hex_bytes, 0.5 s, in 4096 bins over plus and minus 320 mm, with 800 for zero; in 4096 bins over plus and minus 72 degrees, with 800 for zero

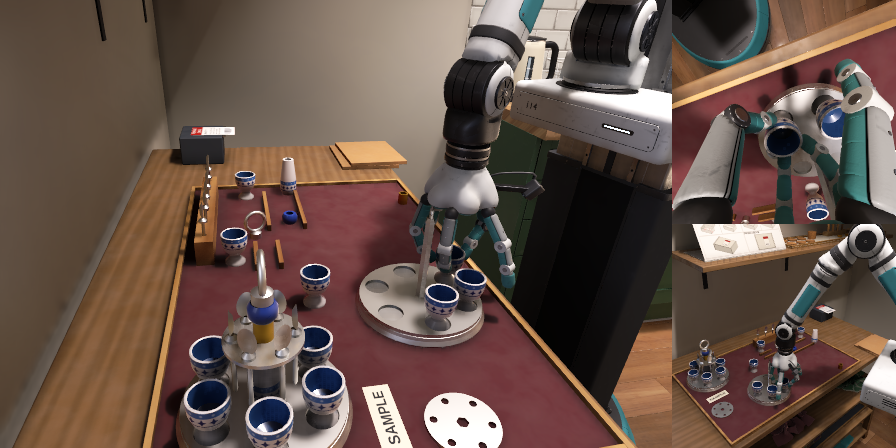R 190 357 617, 1 100 0, -88 0 -47, 38, tips 0 -28 146, 89 -29 145, 16 21 147, -16 23 146, -90 -29 145. Base. Camera 431, 2 45 89, 100 -4 0

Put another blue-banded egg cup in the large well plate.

7FA7FB7E180D8057FFDA18007FE8078107FA7F78008008007F98048047F17FC7F9800800800
